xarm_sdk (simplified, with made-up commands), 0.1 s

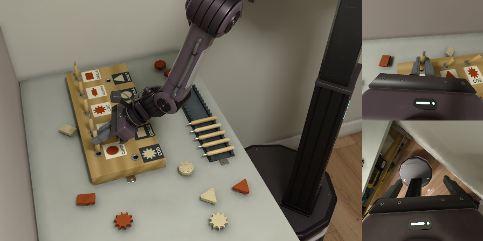R 278 -130 988, 0 0 -100, 0 -100 0, 110. L 411 605 901, 67 46 -58, 57 -82 0, 11. Base. Camera -206 1250 1788, 34 -64 -69, -88 -48 0
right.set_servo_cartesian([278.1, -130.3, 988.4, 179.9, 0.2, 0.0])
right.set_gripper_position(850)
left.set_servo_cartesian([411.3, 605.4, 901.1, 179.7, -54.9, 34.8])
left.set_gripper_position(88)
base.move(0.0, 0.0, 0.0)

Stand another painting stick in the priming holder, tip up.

right.set_servo_cartesian([277.8, -130.6, 988.4, 180.0, 0.1, 0.0])
left.set_servo_cartesian([412.3, 605.1, 896.6, 180.2, -55.1, 34.5])
left.set_gripper_position(3)
base.move(0.0, -0.1, 0.0)
